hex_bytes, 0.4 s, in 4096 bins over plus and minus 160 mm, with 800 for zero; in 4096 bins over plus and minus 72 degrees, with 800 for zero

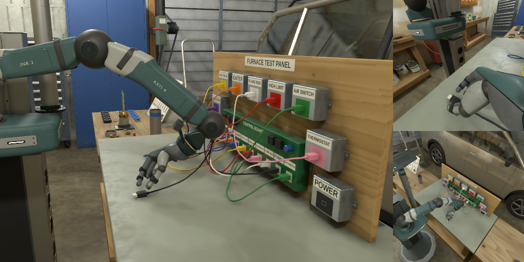R -138 358 854, -46 70 -55, -65 16 75, 19, tips 15 24 124, 15 71 125, 6 44 74. Base. Camera 395, 0 24 97, 100 0 0

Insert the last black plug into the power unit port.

7598268AA7E680278CCCE800800800800800800800800800800800800
